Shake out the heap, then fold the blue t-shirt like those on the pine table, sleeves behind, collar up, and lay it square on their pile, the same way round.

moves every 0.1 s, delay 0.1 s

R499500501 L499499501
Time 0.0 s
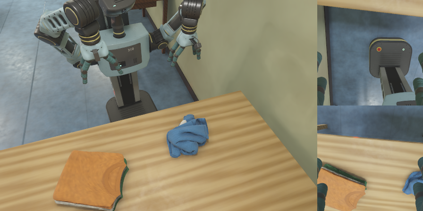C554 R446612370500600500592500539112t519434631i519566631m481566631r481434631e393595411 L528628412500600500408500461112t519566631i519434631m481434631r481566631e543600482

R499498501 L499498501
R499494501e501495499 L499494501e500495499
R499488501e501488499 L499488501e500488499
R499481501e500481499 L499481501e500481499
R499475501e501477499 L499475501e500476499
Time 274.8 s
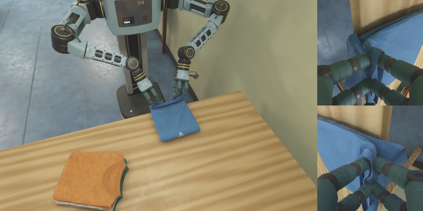C554 R494679388549573452477564574000t519494632i519509631m481507631r481497631e397609419 L526679399486573433523436427000t519510628i519494626m481495627r481505627e581613492

R498510507496501500500 L497509506497499497500
L498506504
hold
R499500501
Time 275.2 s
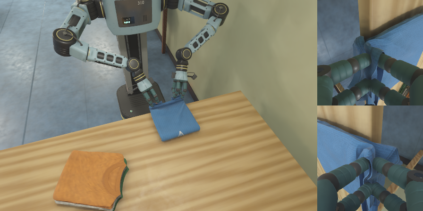C554 R494682390548571448478567571000t519494632i519509631m481507631r481497631e397613419 L526682401489571430522433429000t519510628i519494626m481495627r481505627e581617492

hold
hold
L499499501
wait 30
R499501503 L499501503499500500500
R498503506499500499500 L498503505498500500500
R497505508498500499500 L498505507
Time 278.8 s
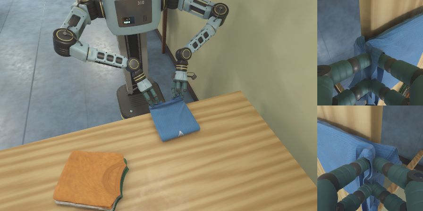C554 R494683390548571448478567571000t519494632i519509631m481507631r481497631e397613419 L526683401489570430522433429000t519510628i519494626m481495627r481505627e581617493

R497506508 L497505507498500499500
R497507508498500500500 L497505507498500499500
R497506508498500499500t500529480i500462471m500463471r500535470 L497504507t500479489m500527481r500472481
R498504506t500522486i500469480m500471480r500527479 L498503506t500480489i500525483r500473481
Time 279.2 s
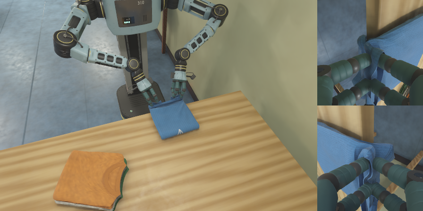C554 R493685393549569447479569569000t519494632i519509631m481507631r481497631e396615420 L525684403490569428521431431000t519510628i519494626m481495627r481505627e581619494

R498502504t500507495i500486494m500489494r500508494 Lt500482491i500522487m500524485r500476485
R499500503t500494499i500503500m500505500r500491500 L499500502t500487494i500516492m500517490r500483490
L499500502t500489495i500513494m500515492r500485492
R499499503t500490500i500509501m500509501r500489501 L499500503t500492498i500508497m500509496r500491496
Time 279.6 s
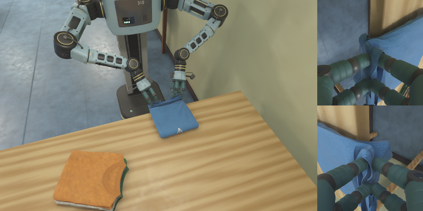C554 R492686394549568446479570569003t519491631i519509630m481508630r481493630e395617420 L525685404490569428521431431000t519510629i519494627m481495627r481505627e581620495

R499499503t500492500r500492501 L499499504t500501501i500497502m500497501r500503501
R499499504i500506500m500507500r500493500 L499499504t500507502i500489504m500488503r500511503
R498499504t500496500i500505500m500506500r500494500 L498499504t499510502i500486504m500486503r500514503
R498499504r500495500 L498499504t499510502i500487503
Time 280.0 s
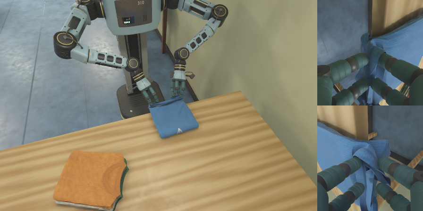C554 R492686395550568446479570569019t519482631i519517631m481516631r481484631e395617420 L525685405490569428521431431009t519513630i519489629m481489629r481510629e581620495

R498499504t500496500i500505500m500505500r500494500 L498499504m500492501r500509501
R498498506500500501500m500504500r500496500 L498498506t500504500i500495500m500495500
R498498508500501501500t500495500i500505500m500505500r500495500 L497498508500499499500t500504500i500495500m500494500r500506500
R498497510501501501500t500497500 L496497509501499499500
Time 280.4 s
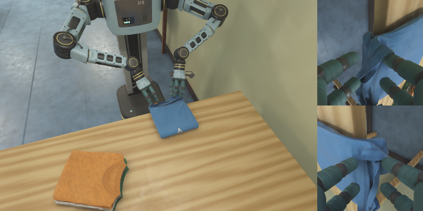C554 R492685396549568446479569569028t519478631i519522631m481522631r481478631e395617420 L524685407490569428521431431027t518522631i519478631m481479631r481521631e581620496

R498498510501501501500t500495500i500505500m500505500r500495500 L495497509t500505500i500495500m500494500r500506500
R498498510t500497500 L495497509501499500500r500504500
R498498510501501501500t500495500i500505500m500505500r500495500e503496499 L496498509501499500500t500505500i500495500m500495500r500505500
R498497510501501501500t500497500 L496498510502499500500
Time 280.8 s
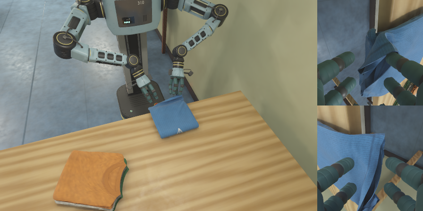C554 R491685399548569446479569570038t519473631i519527631m481526631r481473631e395617420 L523684410491569429522431431037t518527631i519473631m481473631r481527631e582620496

R498497510501501502500t500495500i500505500m500505500r500495500 L496498510t500505500i500495500m500495500r500505500
R498497510t500497500 L496497510502499499500
R498498510 L496497509
R498498507
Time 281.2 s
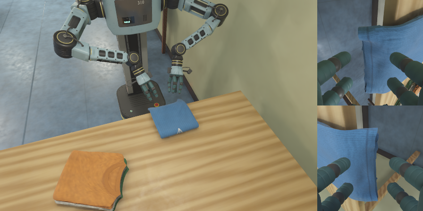C554 R491684403546571446478567571047t519469631i519531631m481531631r481469631e396616420 L522684413492571430522433429047t518532631i519469631m481469631r481531631e582620497

hold
hold
L499500501
hold
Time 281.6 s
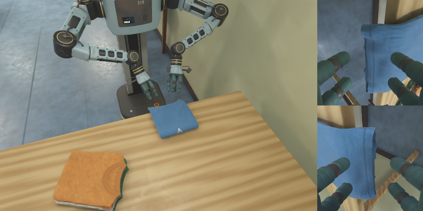C554 R490684404546571447478567571047t519468631i519532631m481531631r481468631e395616420 L521683414493571430522433429048t518532631i519468631m481468631r481532631e582620497

hold
hold
hold
hold
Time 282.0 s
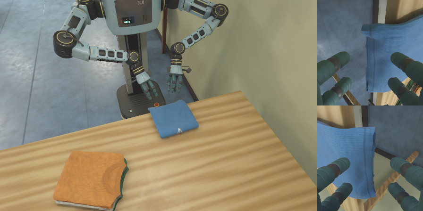C554 R490684404546571447478567571047t519468631i519532631m481531631r481468631e395616420 L521683414493571430522433429048t518532631i519468631m481468631r481532631e582620497

hold
hold
hold
hold
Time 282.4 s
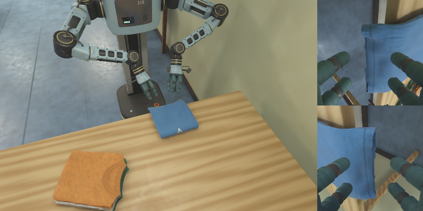C554 R490684404546571447478567571047t519468631i519532631m481531631r481468631e395616420 L521683414493571430522433429048t518532631i519468631m481468631r481532631e582620497

hold
hold
hold
hold
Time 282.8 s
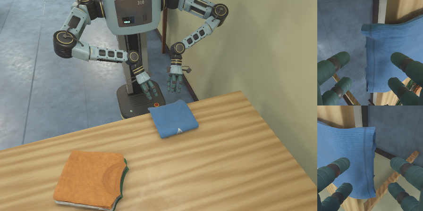C554 R490684404546571447478567571047t519468631i519532631m481531631r481468631e395616420 L521683414493571430522433429048t518532631i519468631m481468631r481532631e582620497

hold
hold
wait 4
Re501500499 Le500498498
hold
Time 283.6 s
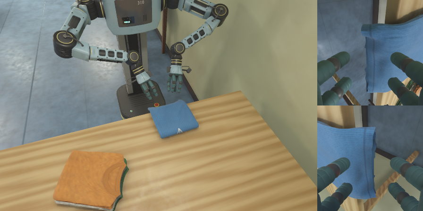C554 R490684404546571447478567571047t519468631i519532631m481531631r481468631e395616420 L521683414493571430522433429048t518532631i519468631m481468631r481532631e582620497

Re500501499 L499499501e500501499
Re500503500 Le501503500
Re499504500 Le501505500
Re499505500 Le501506500
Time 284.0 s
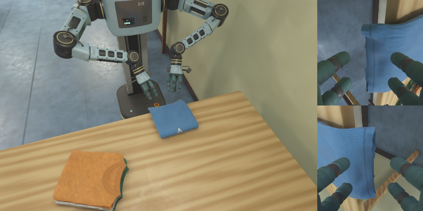C554 R490684404546571446478567571047t519468631i519532631m481532631r481468631e395616420 L521683414493571430522433429048t518532631i519468631m481468631r481532631e582620497

Re499505500 L499498500e501506500
Re499505500 Le501507501
Re498506500 Le501508501
Re498507500 Le501509501
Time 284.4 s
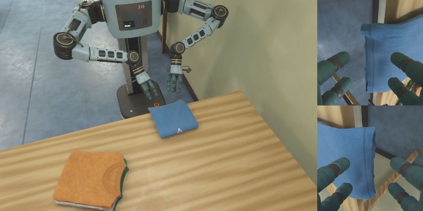C554 R490684404546571447478567571047t519468631i519532631m481532631r481468631e395618420 L521683414493571430522433429048t518532631i519468631m481468631r481532631e583622497

R499499500e498508500 Le502509501
Re498508500 Le502510501
Re498509500 Le502511502
Re498509500 Le501512501
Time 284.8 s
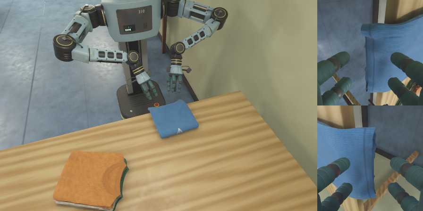C554 R490684404546571447478567571048t519468631i519532631m481532631r481468631e394620420 L521683414493571430522433429048t518532631i519468631m481468631r481532631e583625498

Re498510501 Le501511501
Re498511501 Le501513501
Re498511501 Le502515502
Re497511502 Le502515502
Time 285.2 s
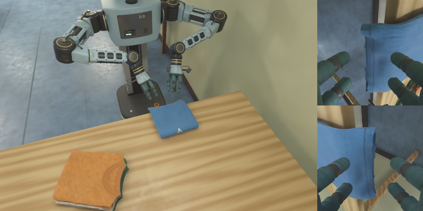C554 R490684404546571447478567571048t519468631i519532631m481532631r481468631e393623420 L521683414493571430522433429048t518532631i519468631m481468631r481532631e584629499

Re498513502 Le501515502
Re498513502 Le501516502
R500499501e498513502 Le500515501
Re498513502 Le500515501
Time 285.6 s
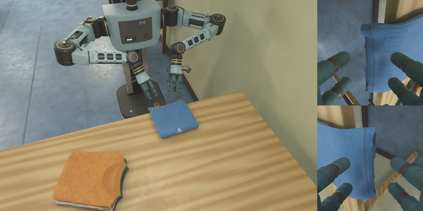C554 R490684404546571446478567571048t519468631i519532631m481532631r481468631e392627420 L521683414493571430522433429048t518532631i519468631m481468631r481532631e584635500

Re498514502 Le500515501
Re498513502 Le500515501
Re499512502 Le500514501
Re499511502 Le499514501
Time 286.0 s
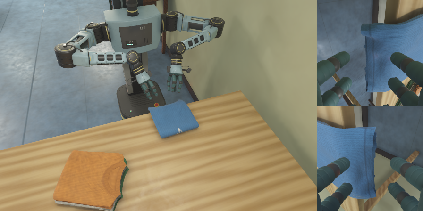C554 R490683404546571447478567571048t519468631i519532631m481532631r481468631e391632421 L521683414493571430522433429048t518532631i519468631m481468631r481532631e584640500

Re499512503 Le499514500
Re499514503 Le499515500
Re499515503 Le499516500
Re499514503 Le499516500
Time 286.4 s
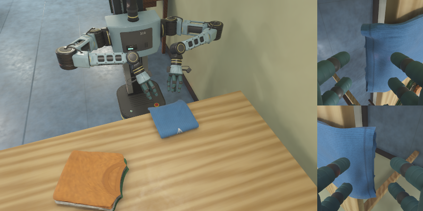C554 R490683404546571447478567571048t519468631i519532631m481532631r481468631e390636422 L521683414493571430522433429048t518532631i519468631m481468631r481532631e584644500

Re499514503 L500499501e499516500
Re500514503 Le499515500
Re500514503 Le498515499
Re500514503 Le498515499
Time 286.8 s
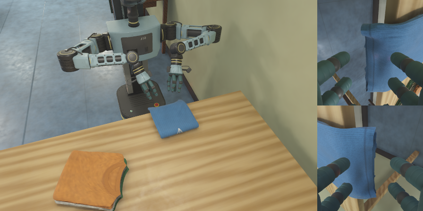C554 R490683404546571447478567571048t519468631i519532631m481532631r481468631e389640423 L521683414493571430522433429048t518532631i519468631m481468631r481532631e584650501

Re500515503 Le498515498
R499499501500500500500e501515503 Le498515498
Re501514503 Le498515498
R499500501e501514503 Le497514498
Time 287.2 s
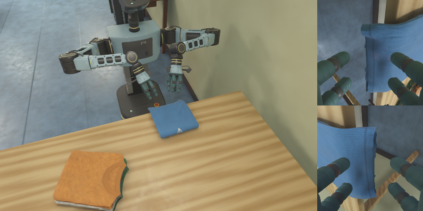C554 R490683404546571447478567571048t519468631i519532631m481532631r481468631e389645424 L521683414493571430522433429048t518532631i519468631m481468631r481532631e583655500

Re501514503 Le497514498
Re502515503 Le497514498
R500500501500500500500e502515503 Le497515497
Re502515503 Le497515497
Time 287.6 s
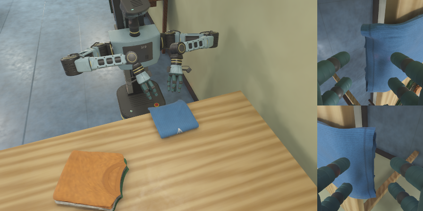C554 R490683404546571447478567571048t519468631i519532631m481532631r481468631e389650425 L521683414493571430522433429048t518532631i519468631m481468631r481532631e583660500

Re502515503 Le497515497
Re502515503 Le496515497
Re503516503 Le496515497
Re503516503 Le496515497
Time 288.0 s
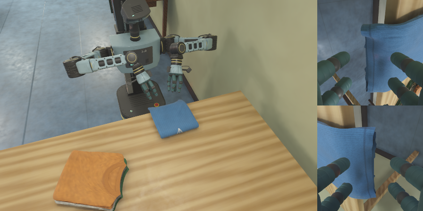C554 R490684404546571447478567571048t519468631i519532631m481532631r481468631e390655426 L521683414493571430522433429048t518532631i519468631m481468631r481532631e582665499

Re503516503 Le496515497
Re503516504 Le495515497
Re504517504 L499500500e495516496
Re504517504 Le495516496
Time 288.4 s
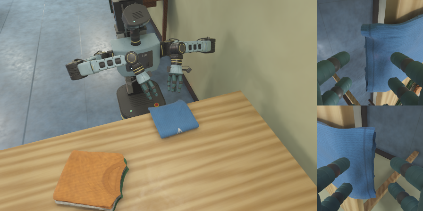C554 R490684404546571447478567571048t519468631i519532631m481532631r481468631e391660428 L521683414493571430522433429048t518532631i519468631m481468631r481532631e580670498

Re504515503 Le495514496
Re504513503 L499500501e496512497
Re503511502 Le496511497
Re503511502 Le497510498
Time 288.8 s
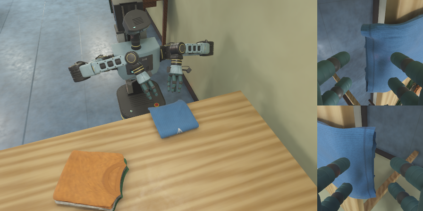C554 R490683404546571447478567571048t519468631i519532631m481532631r481468631e392665429 L521683414493571430522433429048t518532631i519468631m481468631r481532631e578674497

Re503510502 Le497509498
Re503509502 Le497508498
R499500501
Re502506501 Le498506498
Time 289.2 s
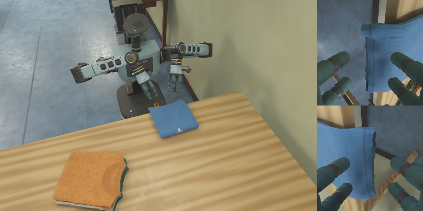C554 R490684404546571447478567571048t519468631i519532631m481532631r481468631e393669430 L521683414493571430522433429048t518532631i519468631m481468631r481532631e577677496

hold
Re502506501 Le498505499
L500500501
hold
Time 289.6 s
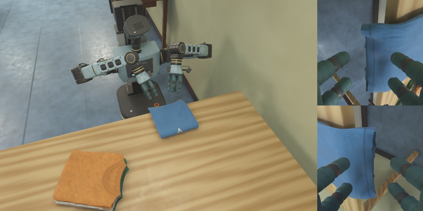C554 R490684404546571447478567571048t519468631i519532631m481532631r481468631e393670430 L521683414493571430522433429048t518532631i519468631m481468631r481532631e577679496

hold
hold
R500502500498501500500t500498500i500501500m500502500r500498500 L499502500498499499500t500501500i500499500m500499500r500501500
R499504499496502500500t500497500i500503500m500503500r500497500 L499503499497499498500t500503500i500497500m500497500r500503500
R499505499494502500500t500497500m500503500 L499505499495498497500
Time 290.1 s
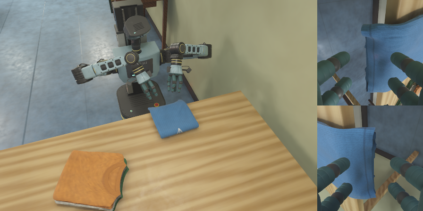C554 R490684404545571446478567571048t519468631i519532631m481532631r481468631e393671430 L521683414493571430522433429048t518532631i519468631m481468631r481532631e576679496

R498505498493502500500t500496500i500504500m500504500r500496500 L499506499494498496500t500504500i500495500m500496500r500505500
R498506499492503500500 L500507498493497495500
R498507498491504500500t500496500i500505500m500505500r500495500 L500508498493496495500t500504500i500495500m500495500r500505500
R499508498491504500500t500497500 L500508497492496494500
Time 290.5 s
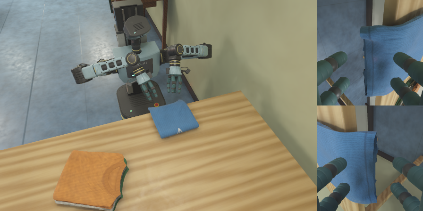C554 R490686403544567440480572566055t519464631i519535631m481535631r481465631e393671431 L521685413498567425521427434056t518536631i519464631m481465631r481536631e577680497

R499508498490504500500t500495500i500505500m500505500r500495500 L500509498492496494500t500505500i500495500m500495500r500505500
R499509499490504500500i500504500m500504500 L499509498491496494500
R499509499489504500500t500495500i500505500m500506500r500495500 L499509499491496494500t500505500i500495500m500495500r500505500
R499509499489504500500i500504500m500504500r500496500 L499509499491496494500
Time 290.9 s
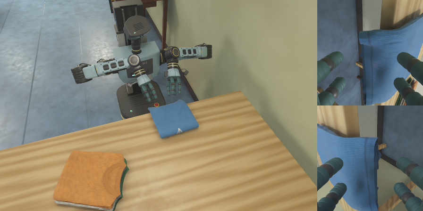C554 R490688402541559431483580558065t519459631i519540631m481540631r481460631e393670431 L521688412506559420519420443065t518541631i519460631m481460631r481540631e577681497

R499509499489504500500t500495500i500506500m500506500r500494500 L499510498491496494500t500505500i500494500m500494500r500506500
R500509499489504500500 L499510498490497494500
R500509499488503499500t500494500i500506500m500506500r500494500 L500510499490497494500t500506500i500494500m500494500r500506500
R500510499488502498500i500505500m500505500r500495500 L500509500489498495500i500495500m500495500r500505500
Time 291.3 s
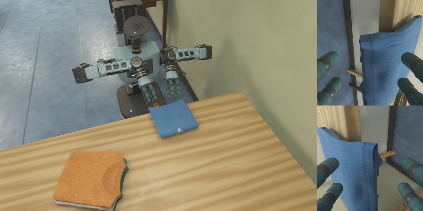C554 R489691401537550422486587548075t519454631i519545631m481546631r481455631e394670431 L521691411514549414515413453075t518546631i519454631m481455631r481546631e578682496

R500510500488501497500t500494500i500506500m500506500r500494500 L500509500489499496500t500506500i500494500m500494500r500506500
R500509499489500497500i500505500m500505500r500495500 L500509499489500497500i500495500m500495500r500505500
R500508499490500497500t500494500i500506500m500506500r500494500 L500509499489500497500t500506500i500494500m500493500r500506500
R500508499490500497500r500495500 L500508499490500497500m500495500
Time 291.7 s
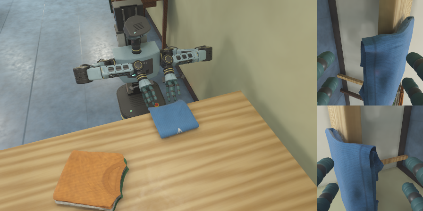C554 R490694400537537415489593536087t519448631i519551631m481551631r481449631e395671430 L522694410517537409511407464087t518552632i519449631m481449631r481552631e579684496

R500508500490500497500t500495500i500506500m500506500r500494500 L499508500490500497500t500505500i500494500m500494500r500506500
R500507500491500497500m500504500e503501499 L499507500491500497500r500504500
R499507501492500498500t500496500i500505500m500505500r500496500 L499506500492500497500t500504500i500496500m500496500r500504500
R499505501493500498500 L500505500493500498500
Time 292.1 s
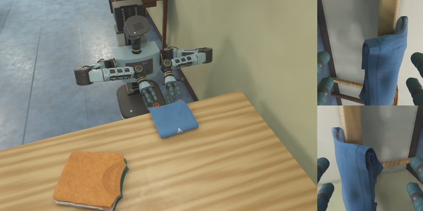C554 R490697400538526411492597525099t519442631i519557632m481557631r481443631e396672429 L522697410519525405508403476099t518558632i519442631m481443631r481557631e580687496

R499504501494500498500 L500504501494500498500r500502500
L500503501496500499500i500499500
R500501501498500499500
hold
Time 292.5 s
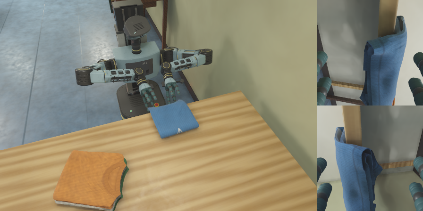C554 R490698400539518410495598518105t519440631i519560631m481561631r481440631e397673429 L522698410519518403505402483104t518560632i519440631m481440631r481560631e580689496

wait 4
R499500500
hold
hold
R501500498499500500500r500499500 L500500498499500499500m500499500
R502500495498500500500t500499500i500501500m500501500r500498500 L501499495498500499500t500501500i500499500r500501500
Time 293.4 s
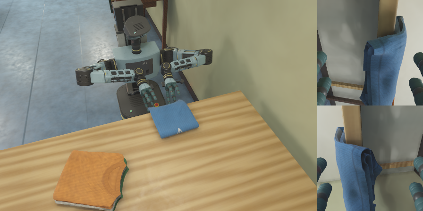C554 R490699400539518410495598517105t519440631i519561631m481561631r481440631e397673429 L522698410519517403505402483105t518560632i519440631m481440631r481560631e580690496

R504500493497500499500 L502499492497500499500m500499500e499499499
R504500492497500499500t500498500i500502500m500502500r500498500 L503499490497500499500t500502500i500498500m500498500r500502500
R505499490496500499500m500501500 L503499488497500499500
R505499489496500499500t500498500i500502500m500502500r500499500 L504499487496500499500t500502500i500498500m500498500r500502500
